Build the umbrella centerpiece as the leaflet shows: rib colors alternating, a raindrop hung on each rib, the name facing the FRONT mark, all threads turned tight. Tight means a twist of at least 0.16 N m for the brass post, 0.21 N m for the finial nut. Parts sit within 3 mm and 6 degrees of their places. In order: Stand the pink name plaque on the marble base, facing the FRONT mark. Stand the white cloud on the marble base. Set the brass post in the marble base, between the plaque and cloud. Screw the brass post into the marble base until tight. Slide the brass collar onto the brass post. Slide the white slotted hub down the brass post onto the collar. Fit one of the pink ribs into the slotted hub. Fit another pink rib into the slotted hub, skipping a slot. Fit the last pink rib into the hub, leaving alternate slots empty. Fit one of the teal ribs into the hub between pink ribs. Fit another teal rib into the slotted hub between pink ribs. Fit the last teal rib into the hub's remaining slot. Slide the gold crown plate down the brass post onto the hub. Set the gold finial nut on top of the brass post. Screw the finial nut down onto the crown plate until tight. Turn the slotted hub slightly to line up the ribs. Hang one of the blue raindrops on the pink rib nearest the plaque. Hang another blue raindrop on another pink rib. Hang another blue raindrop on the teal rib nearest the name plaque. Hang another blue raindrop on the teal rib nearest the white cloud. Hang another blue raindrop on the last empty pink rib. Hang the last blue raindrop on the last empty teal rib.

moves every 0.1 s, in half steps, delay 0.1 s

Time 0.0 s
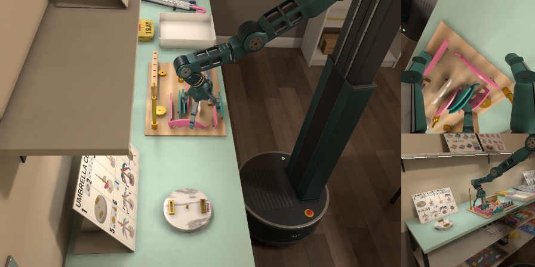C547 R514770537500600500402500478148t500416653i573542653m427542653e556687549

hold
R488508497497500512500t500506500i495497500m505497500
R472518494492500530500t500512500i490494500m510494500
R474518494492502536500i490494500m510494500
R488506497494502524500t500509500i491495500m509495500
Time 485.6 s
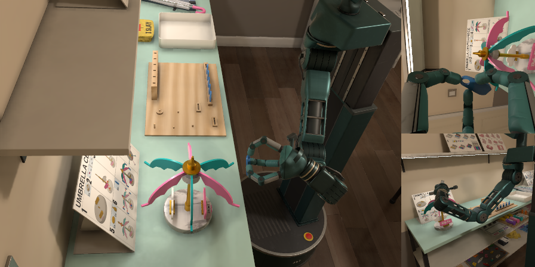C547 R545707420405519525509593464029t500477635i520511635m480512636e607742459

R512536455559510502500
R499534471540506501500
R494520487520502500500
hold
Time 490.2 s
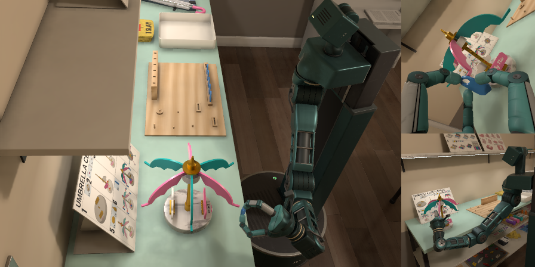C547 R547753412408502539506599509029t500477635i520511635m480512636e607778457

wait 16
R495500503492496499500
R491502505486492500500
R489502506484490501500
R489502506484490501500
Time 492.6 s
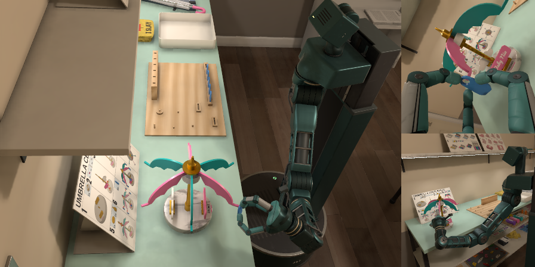C547 R544753413405506531505600497029t500477635i520511635m480512636e606781459

R482504509
R484506509
R491508506
R495508503
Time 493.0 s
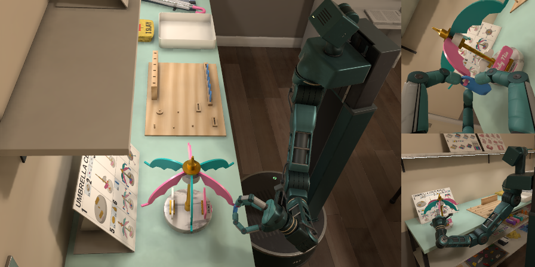C547 R541754415405506531505600497029t500477635i520511635m480512636e604783461

R500506500
R500502500
hold
hold
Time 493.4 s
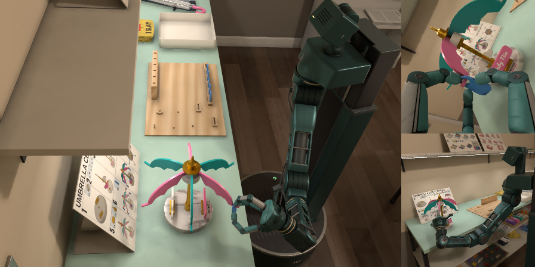C547 R540755415405506531505600497029t500477635i520511635m480512636e604784461

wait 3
Ri498499499
Rt500497501i501501500m500500499
Rt500494501i505503501m496502500
Rt500493502i506504502m494503501
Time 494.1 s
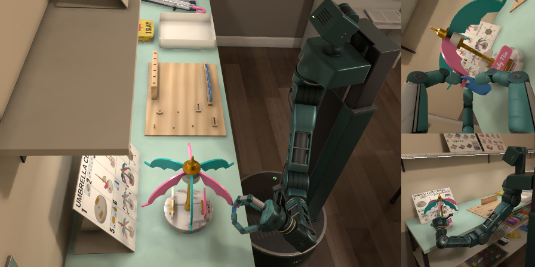C547 R540755415405506531505600497030t500476635i520512635m479512635e604784461

Rt500495501i506504501m494503501
Ri503502501
hold
hold
R505500497
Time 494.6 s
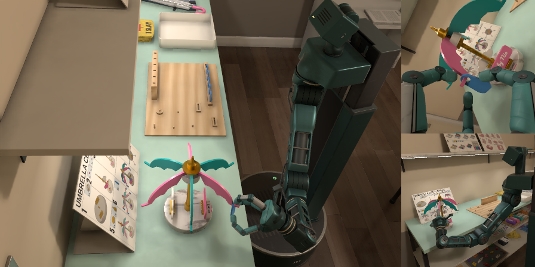C547 R540755415405506531505600497044t500470636i526515637m474515636e604784461

R514498492
R527498486
R545496477
R549496474
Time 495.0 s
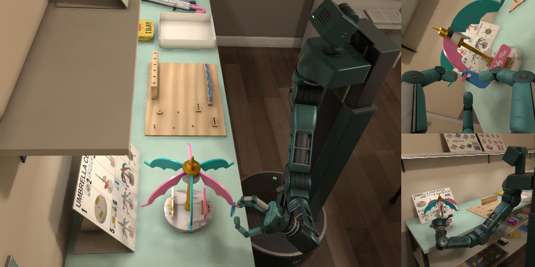C547 R544755413405506531505600497044t500470636i526515637m473515636e606783460

R540496479
R524498488
hold
hold
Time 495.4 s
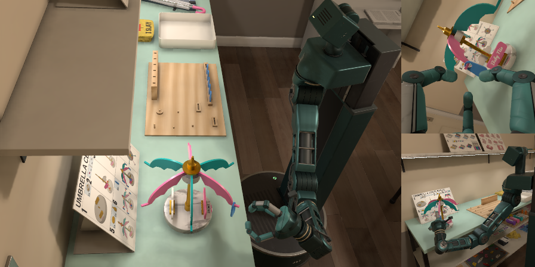C547 R551755409405506531505600497044t500470636i526515637m473515636e610779457

hold
Rt500498502i501501502m499501502
Rt500488510i510506510m490506510
Rt500472516i527515516m474515517
Rt500460514i535520514m465520514
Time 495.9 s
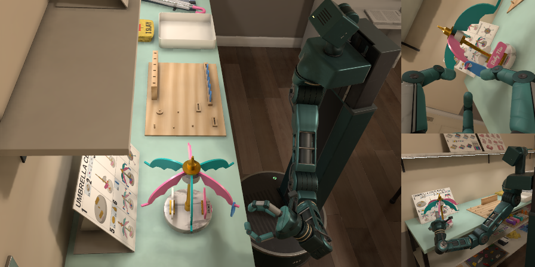C547 R551755410405506531505600497056t500463643i532518643m468518642e610778457

Rt500462507i533519507m468519507
Rt500474500i522513500m477513500
Rt500485498i513508498m487508498
Rt500493499
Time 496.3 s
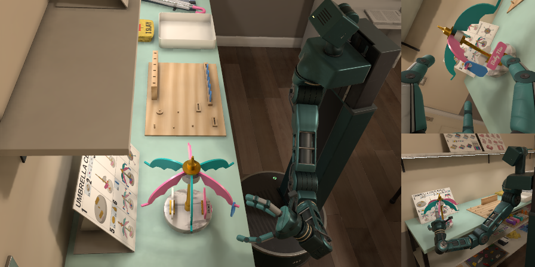C547 R551755410405506531505600497142t500420653i568539653m431540653e610778457

hold
Rm499501500
hold
hold
R500494500
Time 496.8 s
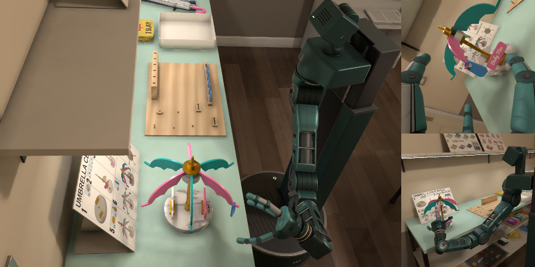C547 R551755410405506531505600497148t500415653i573542652m427542652e610778457

R500488500e500484498
R500480500e500474498
R500472500e500468500
R500468500e500466500
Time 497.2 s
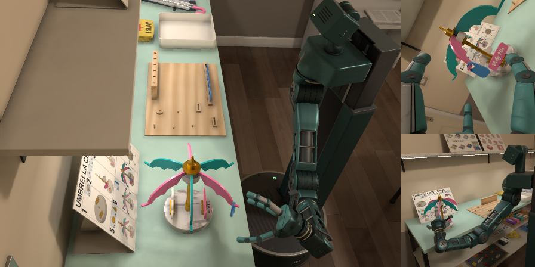C547 R551752409405506531505600497148t500415653i573542652m427542652e610776457

R500458500e500458498
R500452500e500454498
R500446502e500454498
R500444502e500454498
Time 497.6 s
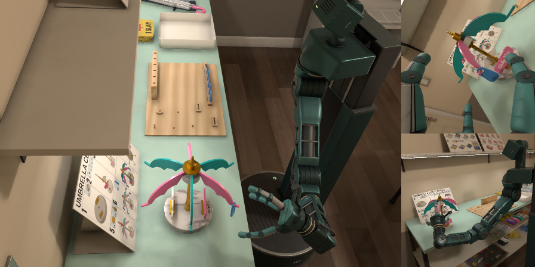C547 R551744409405506531505600497148t500415653i573542652m427542652e610768456

R500448500e500452498
R500452500e500452498
R500452500e500452500
R500452500e500452500
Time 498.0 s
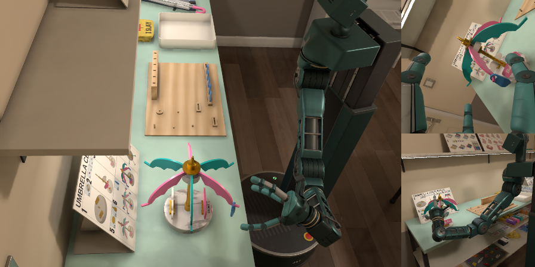C547 R551733409405506531505600497148t500415653i573542652m427542652e610758456

R500454500e500452500
R500452500e500452498
R500454500e500454500
R500454500e500454500
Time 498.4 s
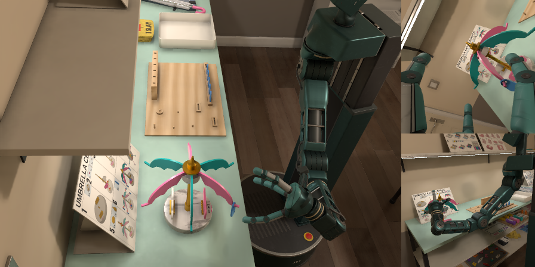C547 R551723409405506531505600497148t500415653i573542652m427542652e610748456

R500452502e500454500
R500454502e500452500
R500454500e500452500
R500452500e500452498
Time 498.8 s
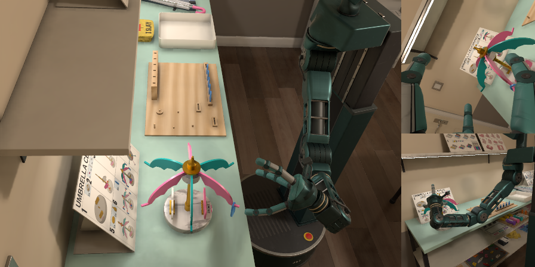C547 R551714409405506531505600497148t500415653i573542652m427542652e610739456

R500452500e500452498
R500452500e500452500
R500452500e500452500
R500454502e500454500
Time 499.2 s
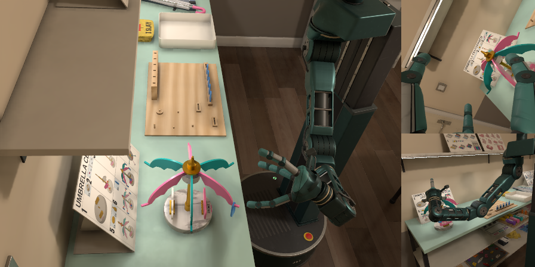C547 R551704409405506531505600497148t500415653i573542652m427542652e610729456

R500454502e500454500
R500452500e500452498
R500452500e500452498
R500452500e500452498
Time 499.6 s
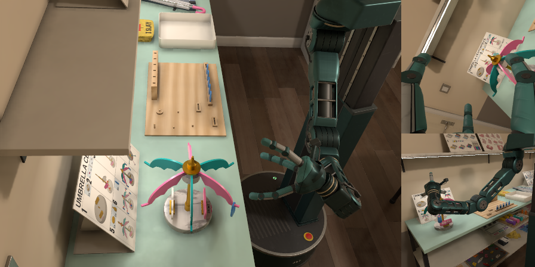C547 R551694409405506531505600497148t500415653i573542652m427542652e610719456

R500454500e500452500
R500452500e500452498
R500454502e500454500
R500452502e500452500
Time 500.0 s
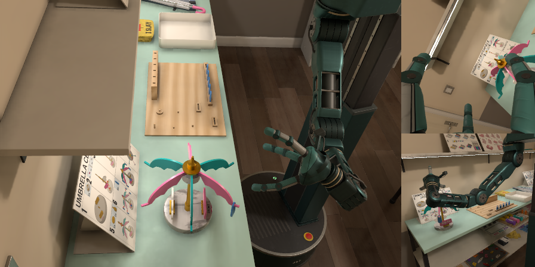C547 R551685409405506531505600497148t500415653i573542652m427542652e610709456

R500454500e500452500
R500452500e500452498
R500452500e500452498
R500452500e500452498
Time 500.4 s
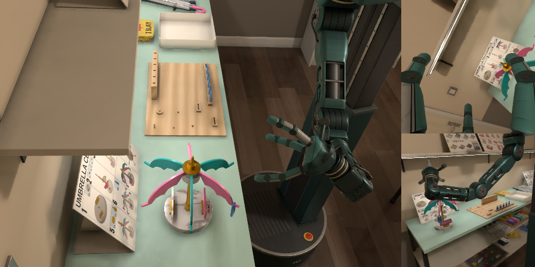C547 R551675409405506531505600497148t500415653i573542652m427542652e610700456

R500452500e500452498
R500454500e500454500
R500460502e500456500
R500468502e500458500
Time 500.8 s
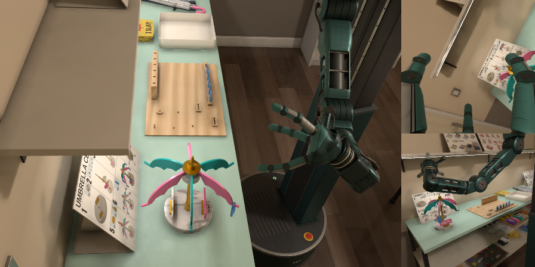C547 R551665409405506531505600497148t500415653i573542652m427542652e610690456

R500476500e500468500
R500484500e500480498
R500490500
hold
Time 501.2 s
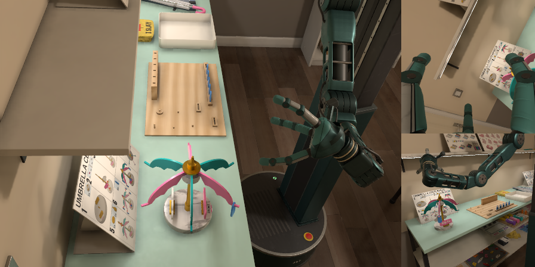C547 R551660409405506531505600497148t500415653i573542652m427542652e610684457

hold
hold
R497500506490496498500t500503500i498499500m502499500
R494504509478492498500t500508500i493496500m507496500
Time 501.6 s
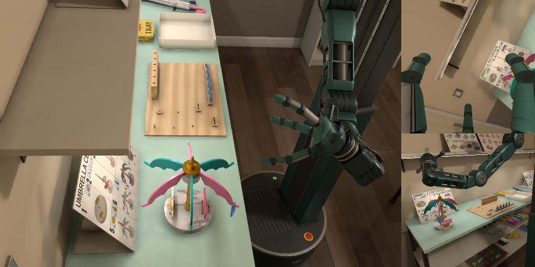C547 R551660409405506530505600497148t500415653i573542652m427542652e610683457

R487512518458482497500t500512500i489494500m511494500
R481518525438476493500t500511500i490494500m510494500
R476524534424470493500t500508500i490494500m510494500
R473526538418468494500t500505500i490494500m510494500
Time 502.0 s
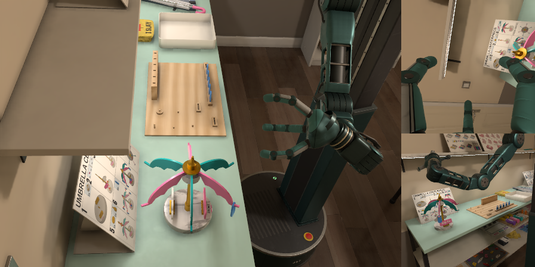C547 R548663413402517513512593465126t500428653i562536653m438536653e610689461

R468532543416468495500t500504500i490494500m510494500
R468534545412468494500t500505500i490494500m510494500
R465540549412472495500t500507500i490494500m510494500
R465542551412474495500t500508500i490494500m510494500
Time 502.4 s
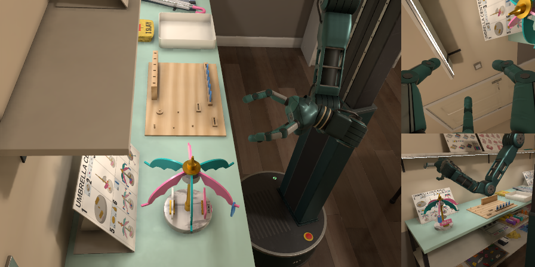C547 R542670420404518478529556422104t500434653i550529652m450529653e608701474

R464544555410480492500t500509500i490494500m510494500
R466546557411484488500t500509500i490494500m510494500
R466548557409488484500t500509500i490494500m510494500
R468550557410494482500t500509500i490494500m511494500
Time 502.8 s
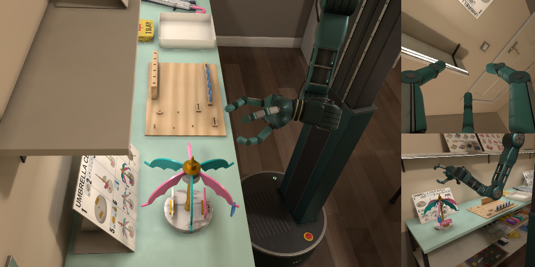C547 R535679431410503457543499410079t500445653i538522653m461522653e606712492

R469550558410502480500t500510500i489494500m511494500
R472550556410506478500t500512500i495497500m506497500
R474548554411512474500t500512500i495497500m505497500
R476546553412516472500t500513500i497498500m503498500
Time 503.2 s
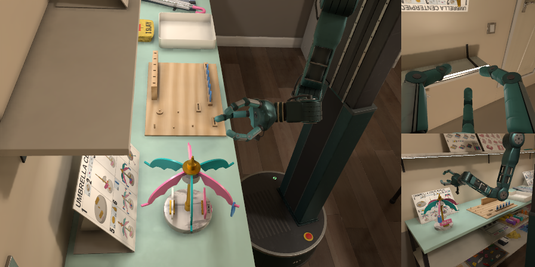C547 R528689442409488460538439430055t500458653i528516653m472516653e606717506

R478544553414520471500t500502499i497498499m503498499
R481542551416524471500t500504498i492495497m508495497
R483540550418528471500t500505500i499500500m501500500
R484540546418532469500t500505500i498499500m502499500
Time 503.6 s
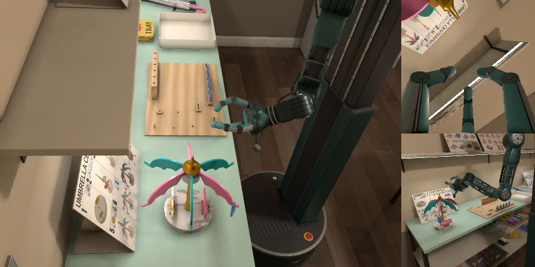C547 R524698454402490482514404476041t500466652i523513651m477513651e607718512

R486538546418536467500t500506499i497498499m504498499
R486536546420538468500t500501500i502501501m498501501
R488534545422540468500
R488534545424542468500
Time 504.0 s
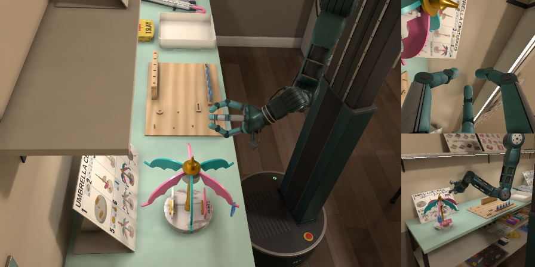C547 R521707464401509508494405531037t500471652i522513651m478513652e606718514

R490532543427546467500
R490532543429548467500
R490532543429550465500
R490534545431552465500
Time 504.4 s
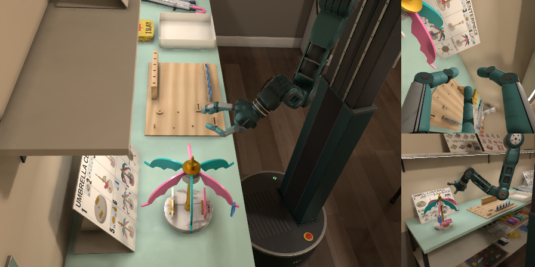C547 R519714473413541526493436577041t500470652i525514653m475514653e603718513

R492532545433554464500
R492532545435556464500
R494532544438558463500
R494532544440560461500
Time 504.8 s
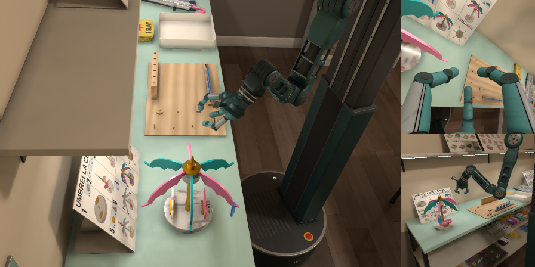C547 R518722482439574528516477596041t500470652i525514653m475514653e598717514

R494532544442560459500
R494532544445560458500
R497530540448556458500
R498526536456550460500
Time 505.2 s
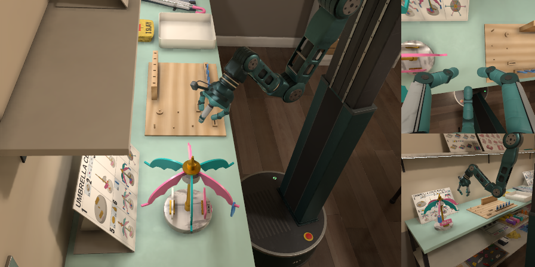C547 R518729491473596511553505584041t500470652i525514653m475514653e592716517

R499520526467538470500
R499512516479524480500
R501506506
R500502502498504498500
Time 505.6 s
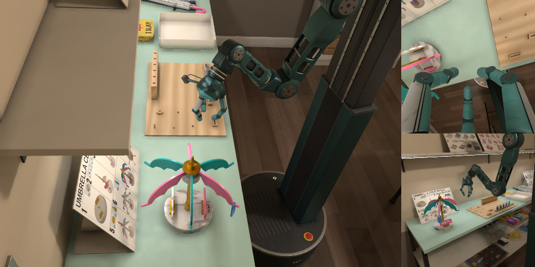C547 R518733495493600494573509568041t500470652i525514653m475514653e588716521

hold
R500500500
B500500499
B500500494
B500500485
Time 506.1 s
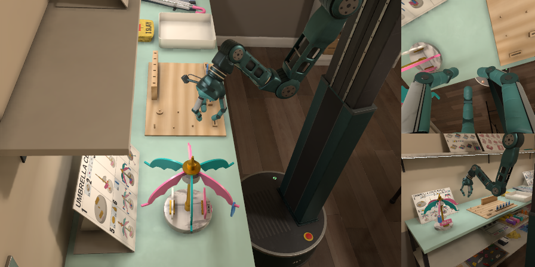C547 R519733495494600494574509567041t500470652i525514653m475514653e588716521

B500500473
R500500502 B500500462
B500500452
B500500443
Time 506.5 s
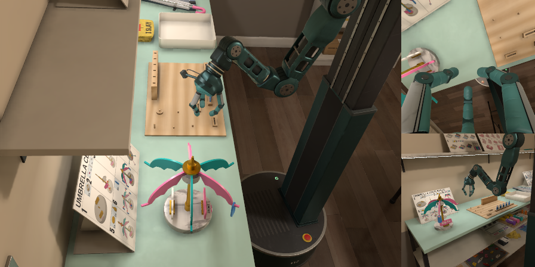C547 R516733502493600495578509562041t500470652i525514653m475514653e587716524

R500500502 B500500434
B500500427
R500500502 B500500422
B500500418
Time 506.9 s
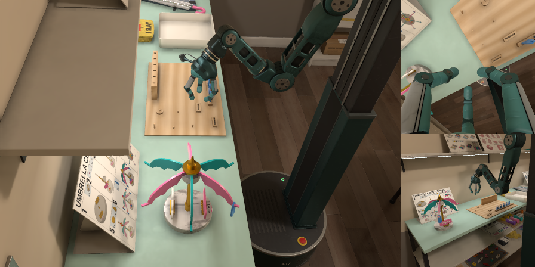C547 R513733524492600496588509547041t500470652i525514653m475514653e586716533

B500500416
B500500415
B500500415
B500500417
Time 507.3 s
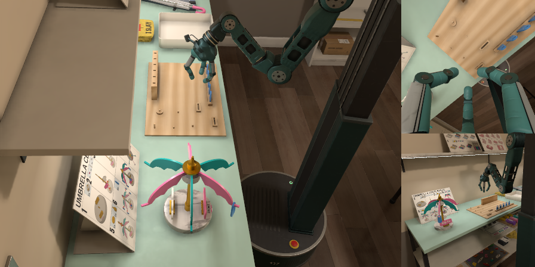C547 R514733552492600498596509525041t500470652i525514653m475514653e587716543

B500500421
B500500427
B500500434
B500500442
